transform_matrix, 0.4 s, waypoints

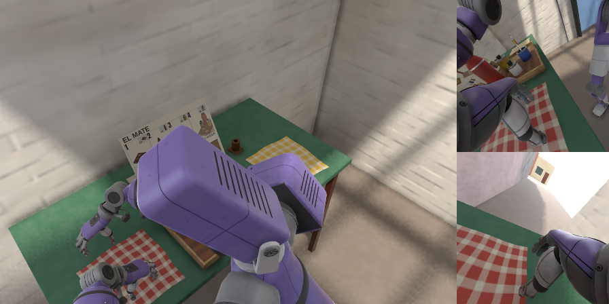R 608 -123 69, -3 11 -99, 69 72 5, 73, tips 15 3 125, 21 90 125, 4 91 125, -12 91 121. L 397 -46 63, -1 0 -100, 33 94 0, 72, tips 15 -3 124, 21 -90 126, 4 -90 125, -12 -91 122. Base. Camera -24 378 1154, 22 -69 -68, -95 -31 0
right matrix: -0.721 0.692 -0.034 0.608 0.686 0.720 0.107 -0.123 0.099 0.053 -0.994 0.069; gripper: 0.073; thumb: 0.015 0.003 0.125; index: 0.021 0.090 0.125; middle: 0.004 0.091 0.125; ring: -0.012 0.091 0.121
left matrix: -0.943 0.333 -0.005 0.397 0.333 0.943 -0.003 -0.046 0.004 -0.004 -1.000 0.063; gripper: 0.072; thumb: 0.015 -0.003 0.124; index: 0.021 -0.090 0.126; middle: 0.004 -0.090 0.125; ring: -0.012 -0.091 0.122
base: 0.000 0.000 0.000

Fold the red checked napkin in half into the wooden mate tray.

right matrix: -0.771 0.637 0.006 0.582 0.637 0.771 0.004 -0.142 -0.002 0.007 -1.000 0.063; gripper: 0.072; middle: 0.004 0.090 0.125; ring: -0.012 0.090 0.121
left matrix: -0.947 0.320 -0.006 0.398 0.320 0.947 -0.007 -0.047 0.003 -0.008 -1.000 0.064; ring: -0.012 -0.090 0.122
